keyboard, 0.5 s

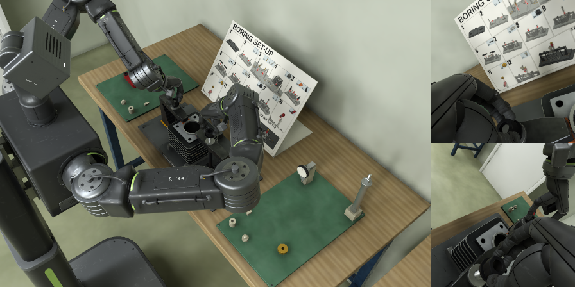R -12 964 877, 1 100 1, -79 0 61, 16, tips 12 25 104, 20 55 106, 5 53 105, -9 36 48, -18 35 44. L -126 986 1028, 7 100 -2, -51 2 -86, 14, tips 13 -23 104, 20 -47 105, 5 -53 105, -8 -36 47, -18 -35 43. Base. Camera 1162, 0 76 65, 100 0 0

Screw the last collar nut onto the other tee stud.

R> d1 f6 w1 q4 j1 x15 L> x14
